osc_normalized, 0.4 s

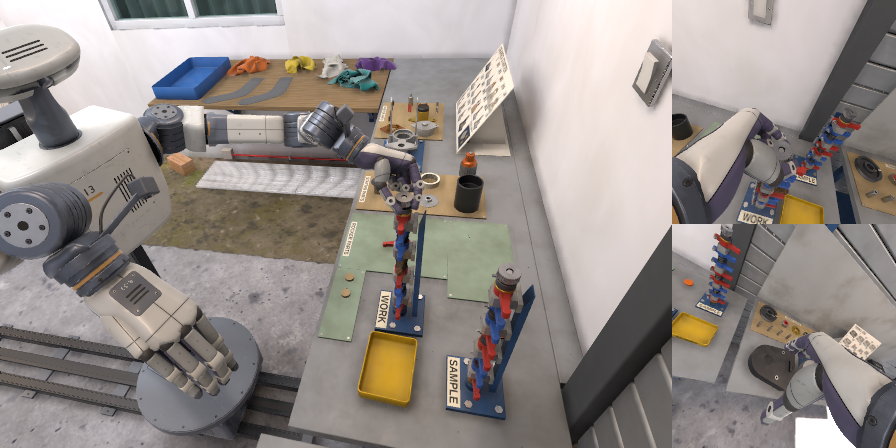R 589 -209 404, 0 0 -100, 100 0 0, 96, tips 15 -12 123, 21 106 124, 4 106 125, -13 107 122, -28 104 102. L 718 212 357, 55 -53 -65, -71 -70 -2, 15, tips 17 -25 123, 17 -57 124, 6 -52 68, -10 -42 56, -22 -42 51. Camera 906 -331 833, -41 62 -67, 87 48 -9

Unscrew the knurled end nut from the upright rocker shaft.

[0.000, -0.001, 0.000, 0.000, 0.000, 0.000, -1.00, 0.000, 0.000, 0.000, 0.000, 0.000, 0.000, 0.000, 0.000, 0.000, 0.000, 0.000, 0.000, 0.000, 0.000, 0.000, -0.040, -0.012, 0.009, 0.309, 0.291, -0.071, 0.01, -0.012, 0.084, 0.007, -0.008, -0.150, 0.009, 0.004, 0.048, 0.039, 0.001, 0.006, 0.037, 0.005, 0.011, 0.025]
